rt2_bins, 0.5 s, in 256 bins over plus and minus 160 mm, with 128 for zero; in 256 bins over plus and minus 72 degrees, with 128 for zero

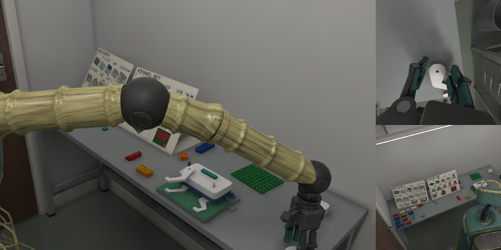R 868 -709 34, -1 0 -100, -31 -95 0, 54. Base. Camera 170 -1220 781, 47 77 -43, 86 -51 3

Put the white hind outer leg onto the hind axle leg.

0 128 128 119 128 128 128 132 128 128 128
